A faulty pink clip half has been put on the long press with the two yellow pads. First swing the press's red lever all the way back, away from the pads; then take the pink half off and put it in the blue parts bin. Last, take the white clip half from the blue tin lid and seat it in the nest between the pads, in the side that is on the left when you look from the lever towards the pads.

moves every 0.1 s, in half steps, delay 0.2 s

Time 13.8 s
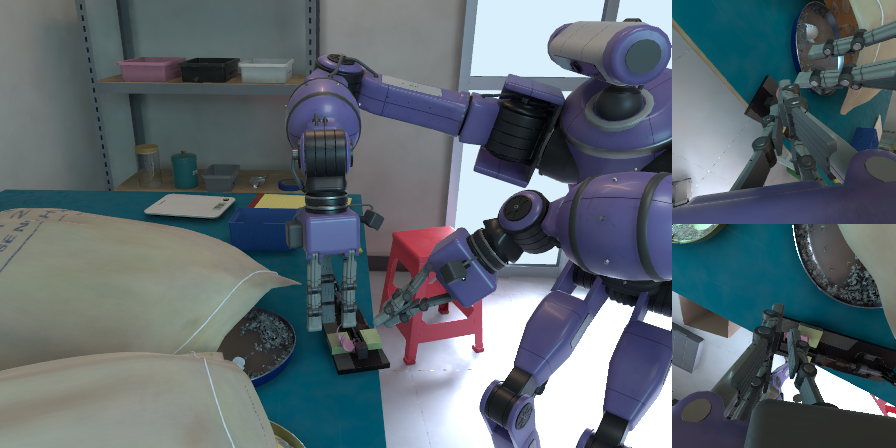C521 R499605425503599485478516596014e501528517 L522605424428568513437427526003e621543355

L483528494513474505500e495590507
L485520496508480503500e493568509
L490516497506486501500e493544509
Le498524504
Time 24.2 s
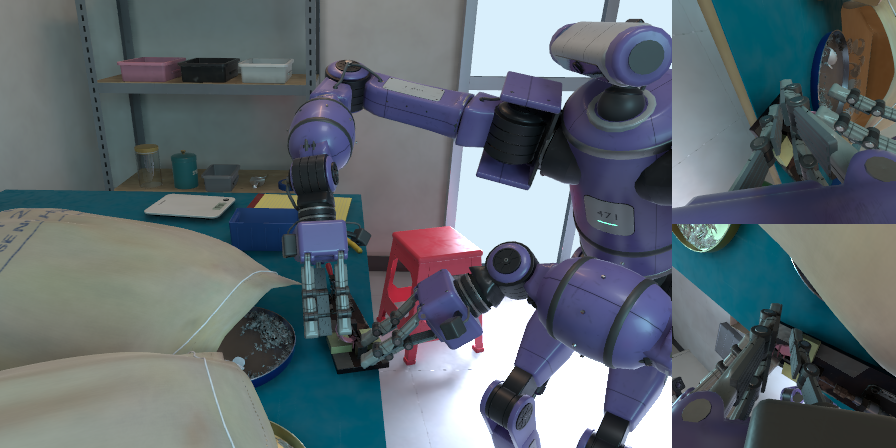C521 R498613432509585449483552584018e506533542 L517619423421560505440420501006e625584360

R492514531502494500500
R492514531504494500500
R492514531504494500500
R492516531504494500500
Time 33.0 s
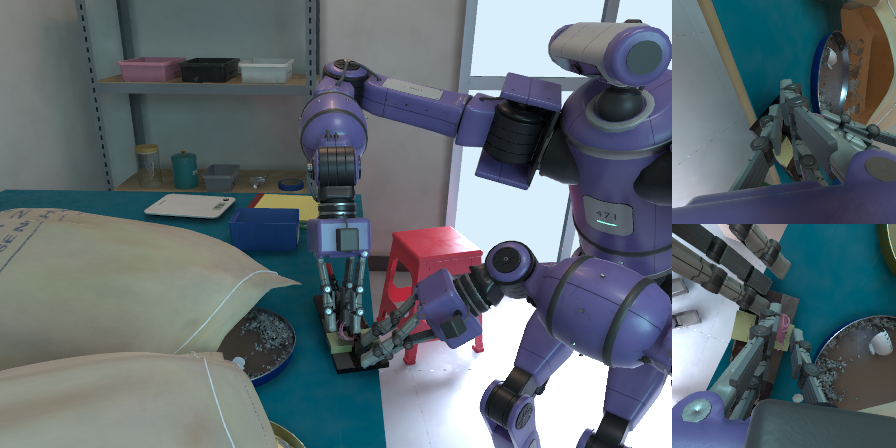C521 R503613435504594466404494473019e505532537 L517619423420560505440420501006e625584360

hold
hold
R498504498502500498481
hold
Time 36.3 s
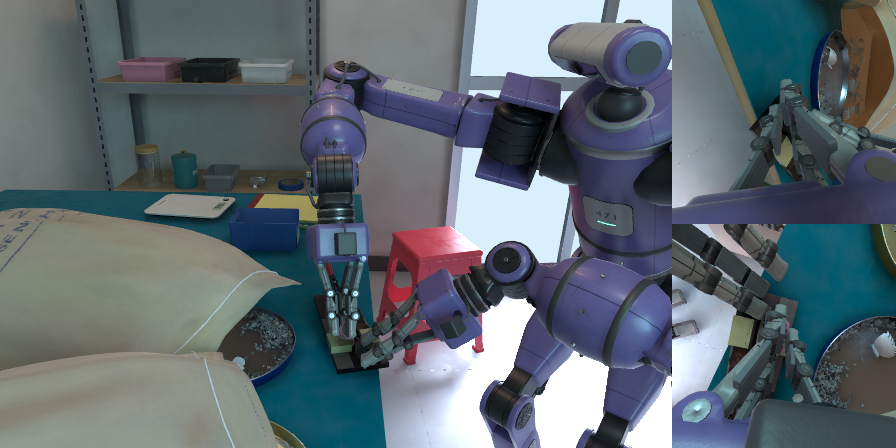C521 R503615435504591459403494475007e506533540 L517619423420560505440420501006e625584360

R496488504498494498500
hold
R496488504498494498500
hold
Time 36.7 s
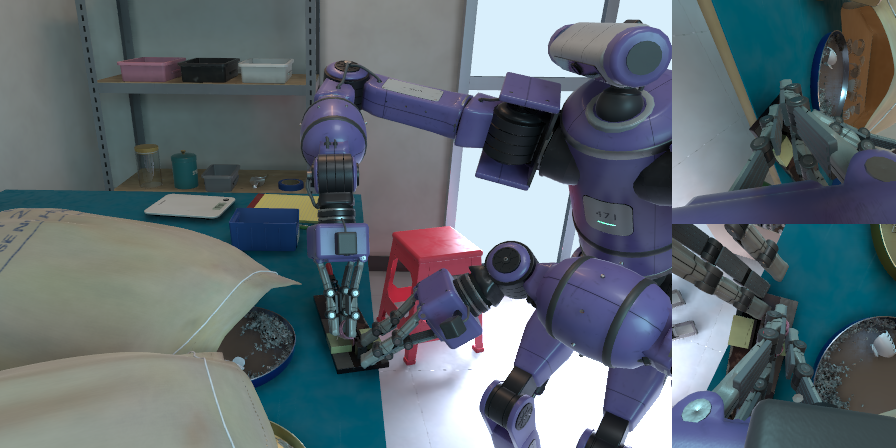C521 R503615435504591458403493475007e506533541 L517619423420560505440420501006e625584360

hold
R496488504498494498500
hold
hold
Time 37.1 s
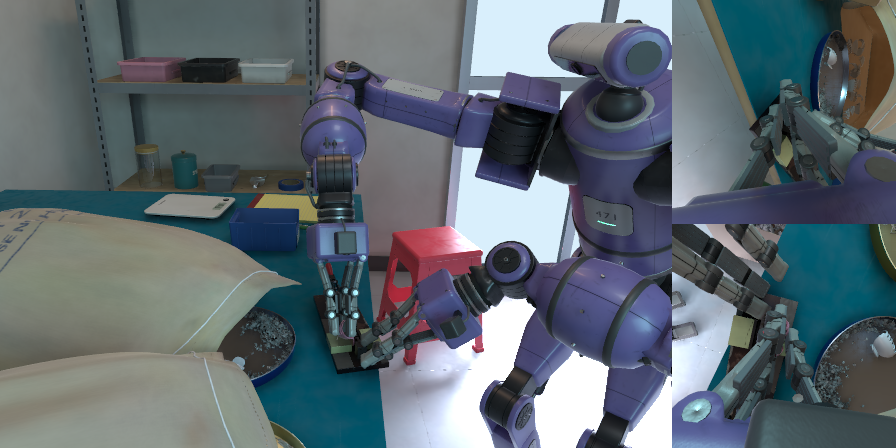C521 R503615435504590457403493475007e506533541 L517619423420560505440420501006e625584360

hold
hold
R496488504498494498500
hold
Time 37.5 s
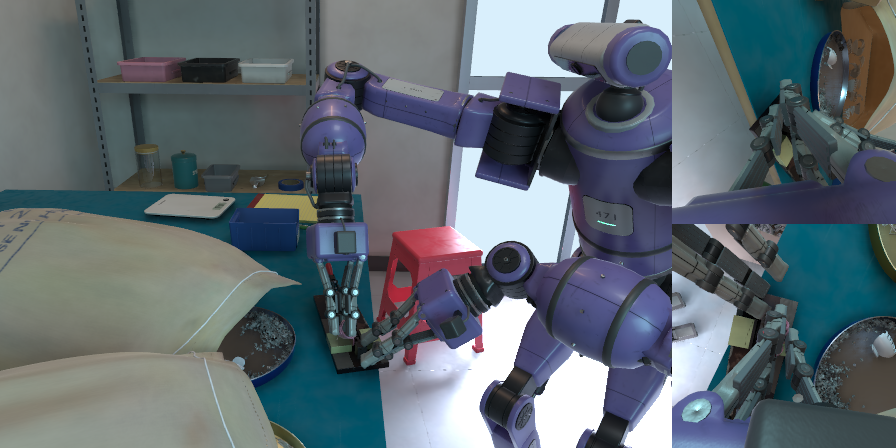C521 R503615435505590457403493475007e506533542 L517619423420560505440420501006e625584360

hold
hold
R496488504498494500500
hold
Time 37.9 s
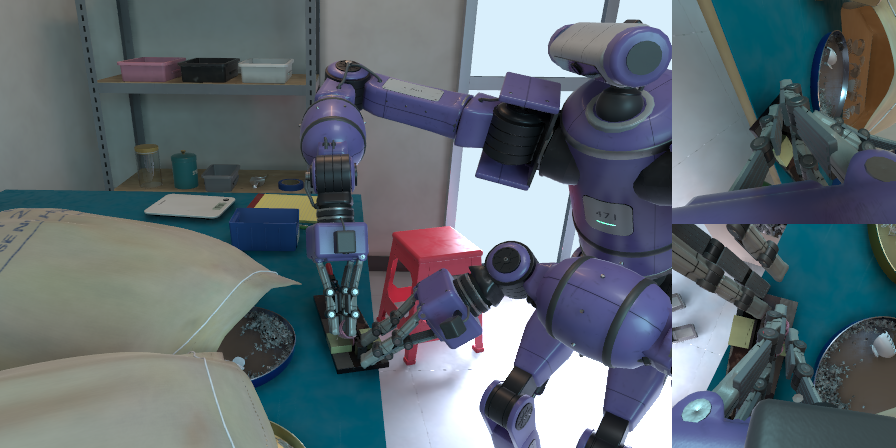C521 R503615435505590456403493475007e506533542 L517619423421560505440420501006e625584360

R495488505498494498500
hold
hold
hold
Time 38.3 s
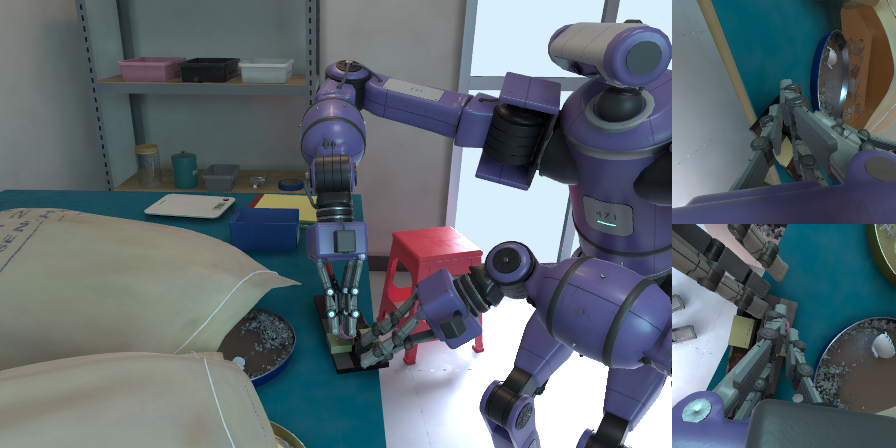C521 R503615435505589455403493475007e507533543 L517619423420560505440420501006e625584360

R496490504498496498500
hold
hold
hold
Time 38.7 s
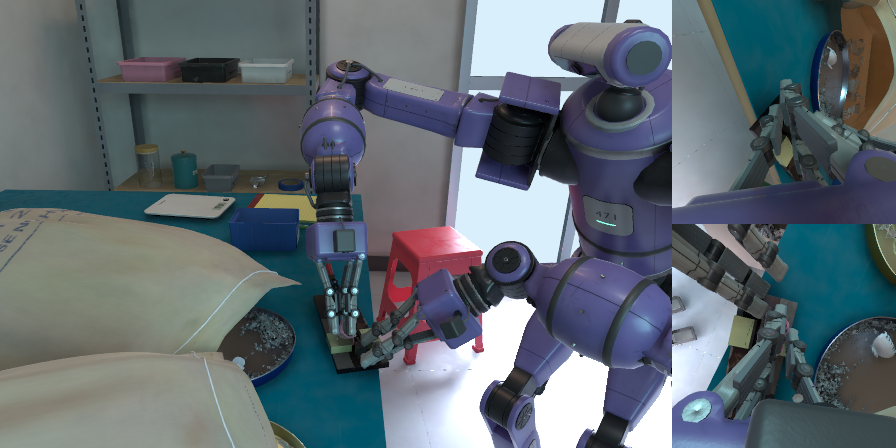C521 R503615436505588454403493476007e507533543 L517619423420560505440420501006e625584360

hold
R495490505498494500500
hold
hold
R495490505500496498500
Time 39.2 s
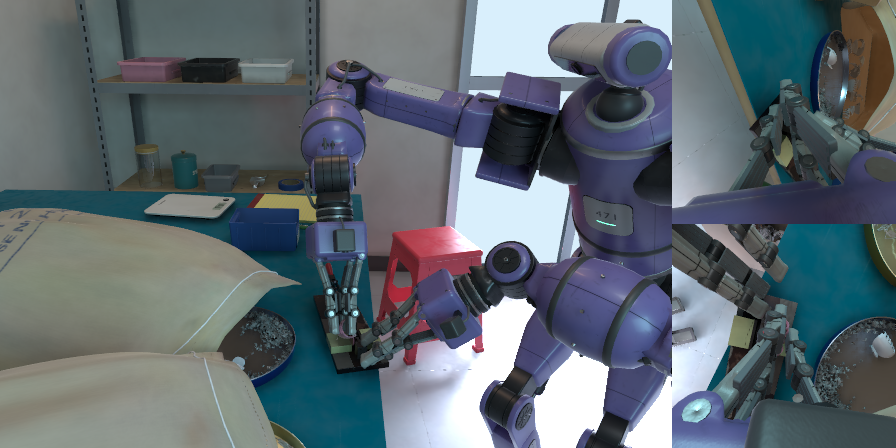C521 R503615436506588453403493475007e507533544 L517619423420560505440420501006e625584360

hold
hold
R495488505498494500500
hold
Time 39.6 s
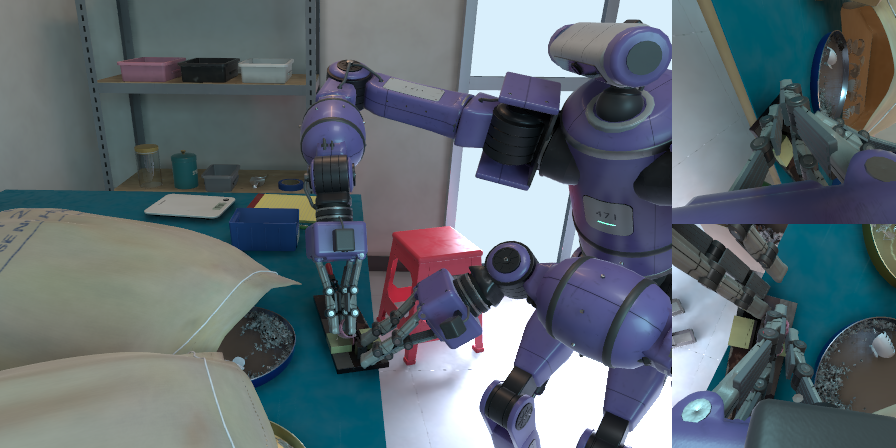C521 R503615436506588452403493476007e507533544 L517619423420560505440420501006e625584360

hold
hold
hold
R495488505498494498500
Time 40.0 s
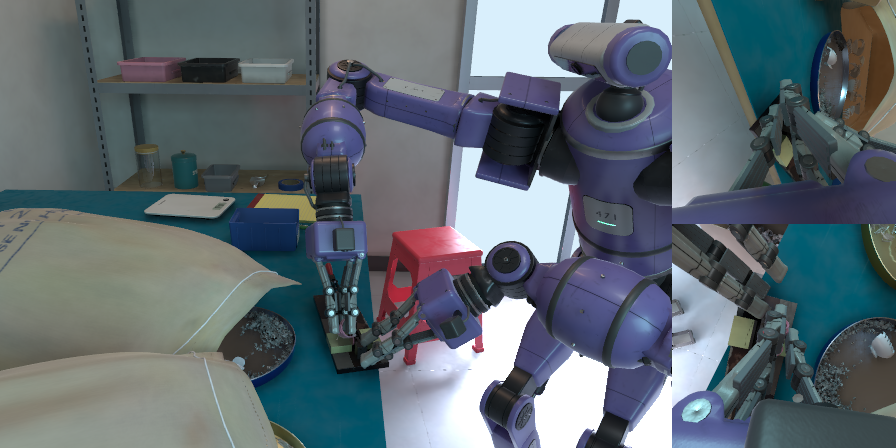C521 R503615436506587451403493476007e508533545 L517619423420560505440420501006e625584360

hold
R495490505500496500500
hold
hold
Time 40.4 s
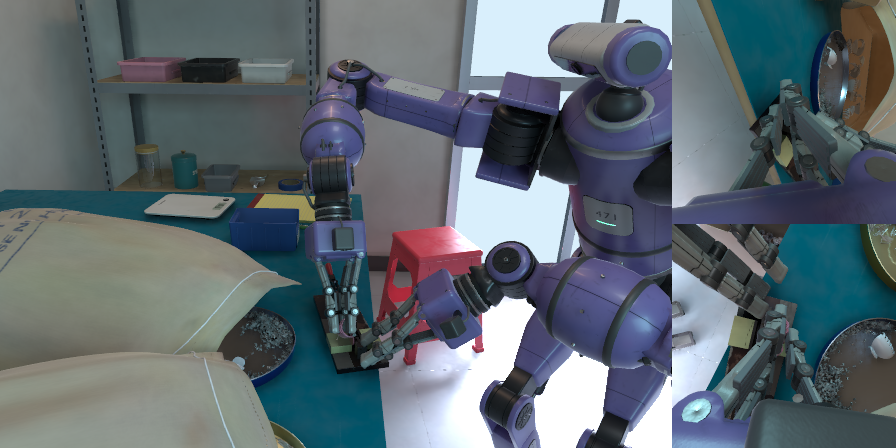C521 R503614436507586450403493475007e508533545 L517619423420560505440420501006e625584360

R495490505
R495490505500494500500
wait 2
R495490505500494500500
hold
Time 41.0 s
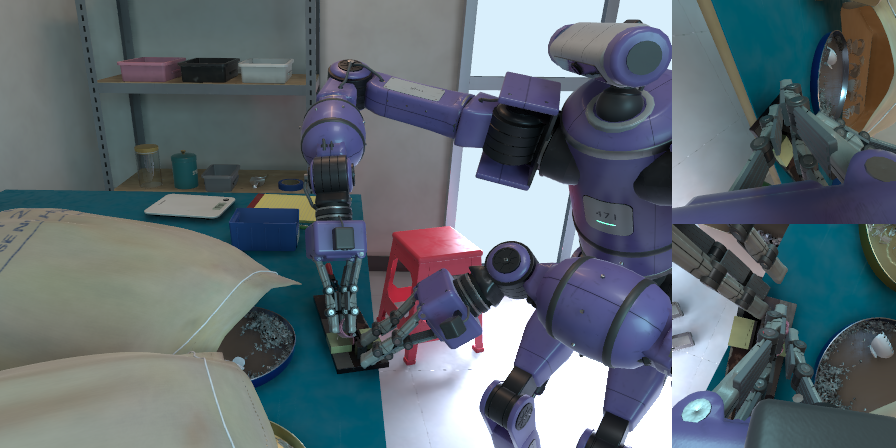C521 R503614436506586450403493476007e508533546 L517619423420560505440420501006e625584360

R495490507500496498500
hold
R495490505498494500500
hold
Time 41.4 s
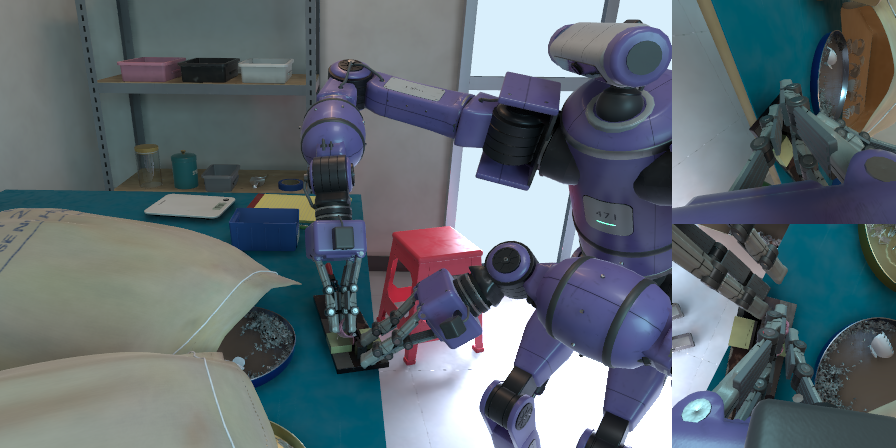C521 R503614436507586449403493476007e508533546 L517619423420560505440420501006e625584360

R495490505
hold
hold
hold
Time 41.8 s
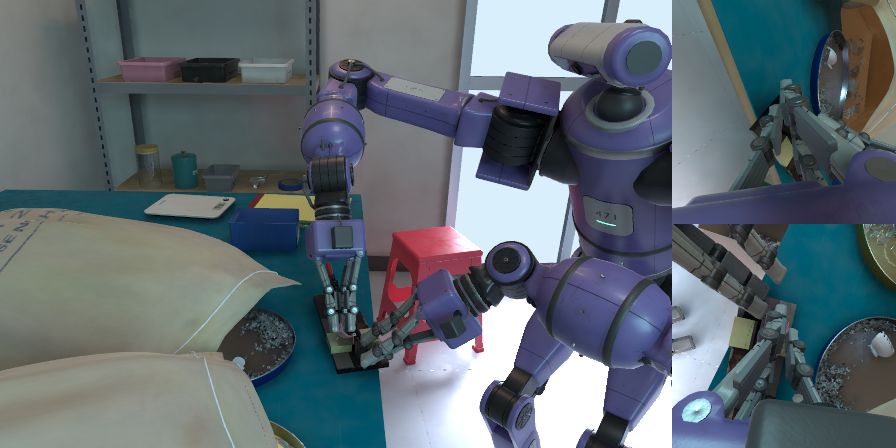C521 R503614436507585448403494477007e509532547 L517619423420560505440420501006e625584360

hold
R495490505498492500500
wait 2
R495492505 L502540496
hold
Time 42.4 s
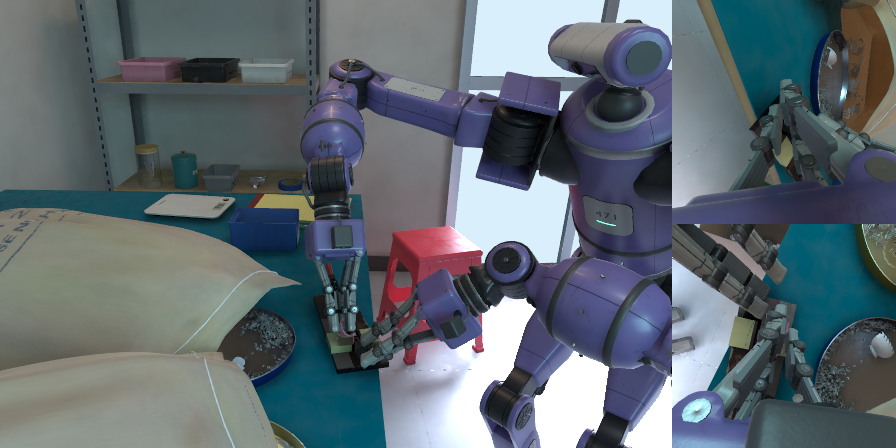C521 R503614436507584447403494476007e509532547 L517619423420560505440420501006e625584360

R495492505498494500500
hold
R495492505
R495492505
R495492505500494500500
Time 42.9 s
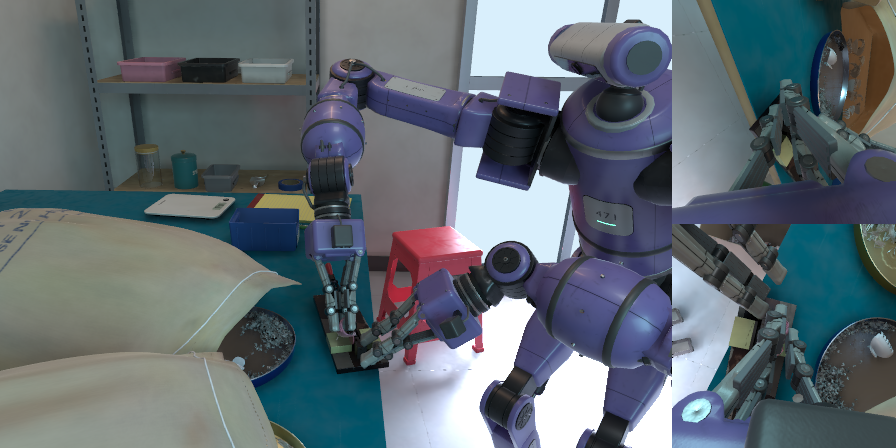C521 R503614436507584446403493476007e509532548 L517619423420560505440420501006e625584360

hold
R495492505500494500500
hold
R493494505500494500500
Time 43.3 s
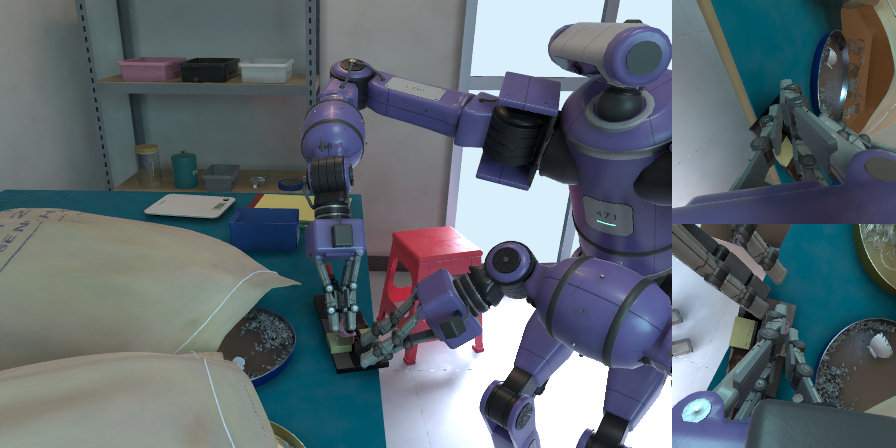C521 R503614436507583445403493476007e509532548 L517619423421560505440420501006e625584360

hold
hold
hold
R493496505
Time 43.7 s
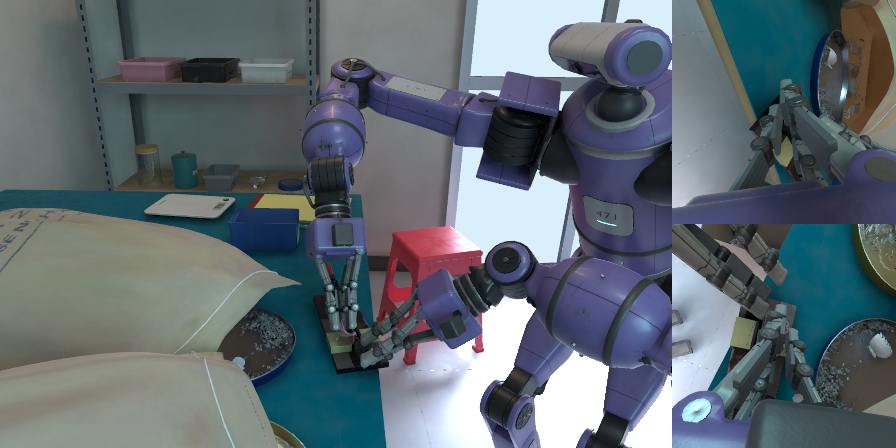C521 R504614437508583444403493476007e510532549 L517619423420560505440420502006e625584360

hold
hold
hold
R496502498
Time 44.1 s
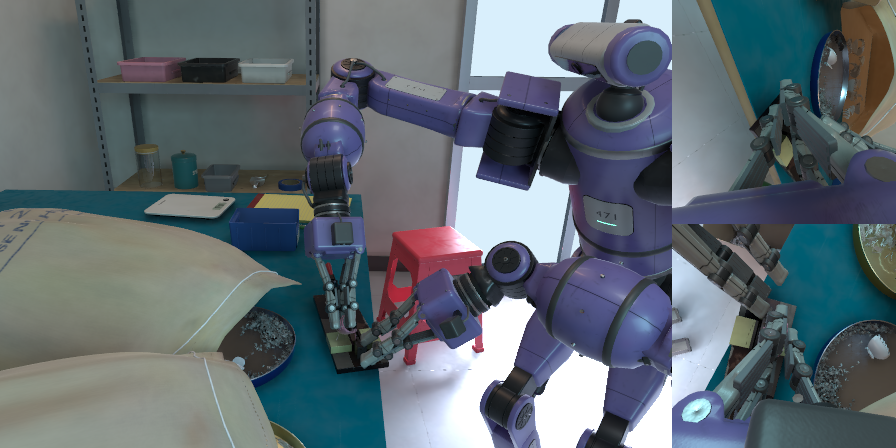C521 R503613437509583445404492474005e510532549 L517619423420560505440420502006e625584360

R496502498498502498500
hold
hold
R496502498
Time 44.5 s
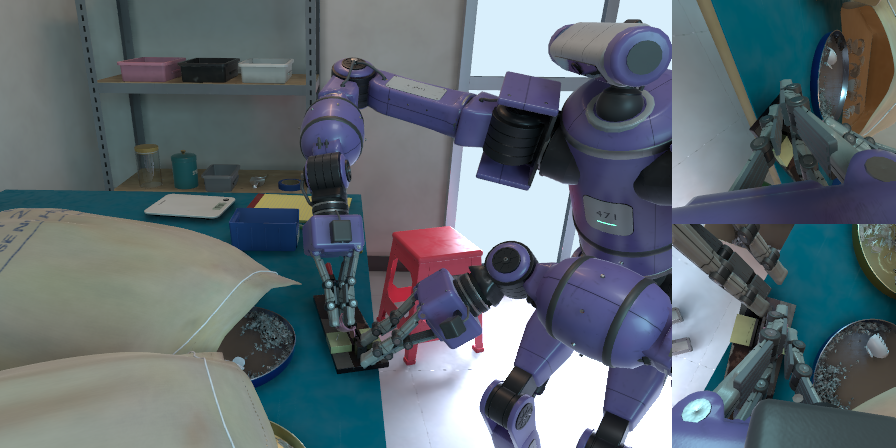C521 R503612437509582444404493474005e510532549 L517619423420560505440420502006e625584360

hold
R496502498498500500500
hold
R498502500
hold
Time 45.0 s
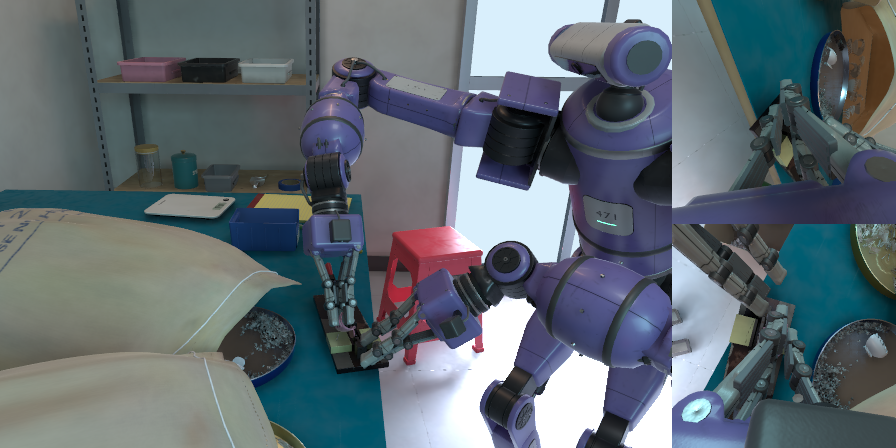C521 R503612437509582443404492474005e510532550 L517619423421560505440420502006e625584360

hold
hold
R496480498 L504528496
R498456498502496500500 L505516493494500487500
R506434501506488501500 L507502493494502487500e487470495
